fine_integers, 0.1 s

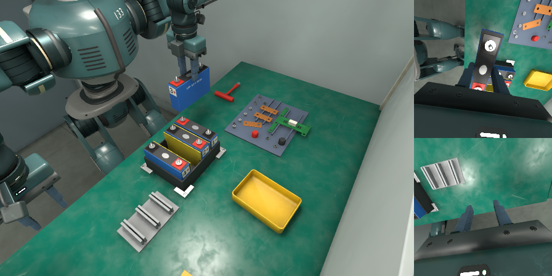R 400 -371 991, 0 0 -100, 8 -100 0, 46. L 317 127 1025, -2 0 -100, 100 0 -2, 39. Base. Camera 791 -312 1425, -47 49 -73, 76 65 -4
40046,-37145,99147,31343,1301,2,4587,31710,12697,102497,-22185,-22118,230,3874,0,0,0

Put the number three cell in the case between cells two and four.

40011,-37171,99150,31354,1303,12,4587,33260,9668,103967,-25502,-18305,212,2882,-4,5,0
